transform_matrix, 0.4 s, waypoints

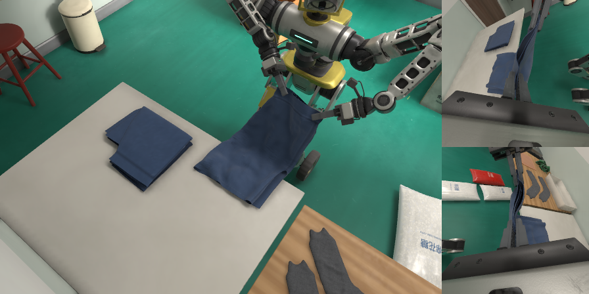R 330 66 211, 38 77 -51, 79 2 61, 5. L 362 207 210, 41 -76 -51, -79 -2 -61, 5. Base. Camera 1124 379 1052, -46 -34 -82, -62 79 2
right matrix: -0.482 0.790 0.379 0.330 0.636 0.018 0.772 0.066 0.603 0.613 -0.511 0.211; gripper: 0.005
left matrix: -0.455 -0.788 0.413 0.362 -0.654 -0.019 -0.757 0.207 0.604 -0.615 -0.507 0.210; gripper: 0.005
base: 0.000 0.000 0.000

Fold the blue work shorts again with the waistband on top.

right matrix: -0.439 0.835 0.331 0.337 0.631 0.025 0.775 0.064 0.640 0.549 -0.538 0.206; gripper: 0.000
left matrix: -0.406 -0.834 0.372 0.361 -0.658 -0.015 -0.753 0.206 0.634 -0.551 -0.543 0.205; gripper: 0.000
